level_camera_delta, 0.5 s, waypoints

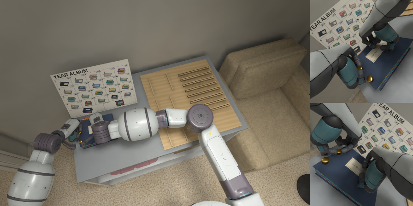R -319 1029 349, -3 100 1, -46 -2 89, 8, tips 24 39 129, 27 80 131, 9 54 85. L -431 1019 313, 0 100 1, -11 1 -99, 3, tips 24 -40 132, 27 -72 135, 9 -54 89. Base. Camera 1080, 0 90 44, 100 0 0

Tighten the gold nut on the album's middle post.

R500523500499500498503t500498503i499501503m500500500 L499503502500522500497t501488495i503515492m500500492 B500500500
